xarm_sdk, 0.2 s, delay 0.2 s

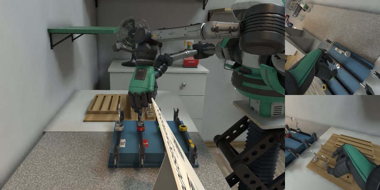R 476 -136 76, -7 57 -82, 99 12 0, 20, tips 15 23 124, 15 72 125, 6 43 74, -10 40 66, -21 39 59. L 526 194 149, -15 -32 -94, -33 -88 35, 7, tips 16 -31 124, 16 -63 125, 6 -44 74, -10 -40 66, -21 -39 59. Base. Camera 553 926 421, -4 -95 -30, -100 4 2
right.set_servo_cartesian([475.9, -136.2, 76.5, 179.9, -34.8, 97.1])
right.set_gripper_position(176)
right.move_thumb(14.7, 22.5, 124.0)
right.move_index(15.4, 71.7, 125.2)
right.move_middle(6.1, 43.0, 74.3)
right.move_ring(-9.9, 40.3, 65.9)
right.move_little(-21.4, 38.7, 59.3)
left.set_servo_cartesian([525.6, 194.2, 149.0, 159.3, 1.5, -21.1])
left.set_gripper_position(66)
left.move_thumb(15.5, -31.0, 123.9)
left.move_index(15.7, -63.2, 124.9)
left.move_middle(6.1, -43.7, 73.6)
left.move_ring(-9.7, -40.4, 65.8)
left.move_little(-21.0, -39.1, 59.3)
base.move(0.0, 0.0, 0.0)

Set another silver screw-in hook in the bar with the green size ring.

right.set_servo_cartesian([475.5, -136.0, 76.6, 179.8, -34.7, 97.0])
right.set_gripper_position(175)
right.move_thumb(14.8, 22.5, 124.1)
right.move_index(15.3, 71.4, 125.2)
right.move_middle(6.0, 43.2, 74.6)
right.move_little(-21.2, 38.6, 59.2)
left.set_servo_cartesian([526.2, 192.4, 148.7, 158.4, 0.2, -78.6])
left.set_gripper_position(0)
left.move_thumb(15.6, -41.0, 121.2)
left.move_index(16.3, -53.1, 122.1)
left.move_middle(6.4, -43.7, 71.3)
left.move_ring(-9.7, -40.4, 63.5)
left.move_little(-20.4, -39.1, 56.5)
base.move(0.0, 0.2, 0.0)
